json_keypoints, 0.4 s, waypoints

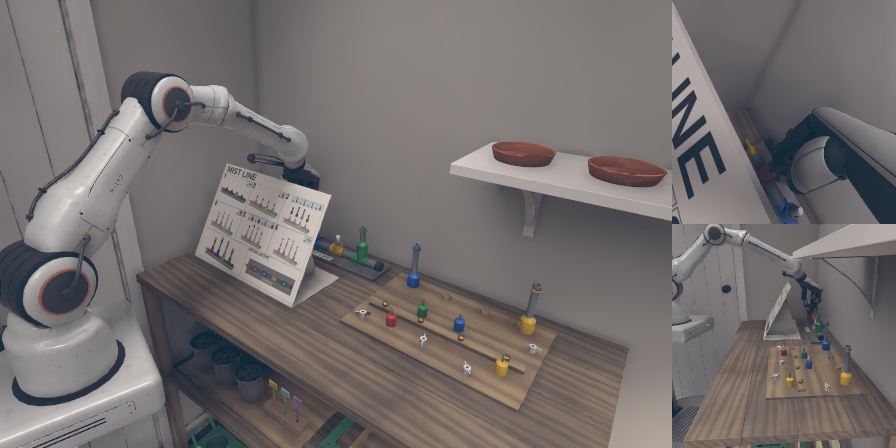R 721 376 109, -1 1 -100, 68 74 0, 5, tips 20 53 177, 34 79 179, 9 79 178, -14 57 90, -30 56 80. Base. Camera 110 -726 639, 52 74 -41, 82 -57 2
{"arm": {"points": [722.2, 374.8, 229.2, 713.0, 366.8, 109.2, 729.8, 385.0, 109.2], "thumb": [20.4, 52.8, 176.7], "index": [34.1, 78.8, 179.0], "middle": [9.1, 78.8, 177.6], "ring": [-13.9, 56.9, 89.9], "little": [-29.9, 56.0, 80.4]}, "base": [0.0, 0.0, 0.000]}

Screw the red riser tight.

{"arm": {"points": [721.4, 375.3, 228.0, 712.9, 370.6, 108.0, 729.5, 381.8, 108.1], "thumb": [23.1, 66.7, 172.9], "index": [32.0, 69.6, 176.0], "middle": [8.1, 72.9, 175.6], "ring": [-13.8, 58.0, 83.3], "little": [-29.9, 57.7, 75.1]}, "base": [-0.1, -0.1, 0.000]}
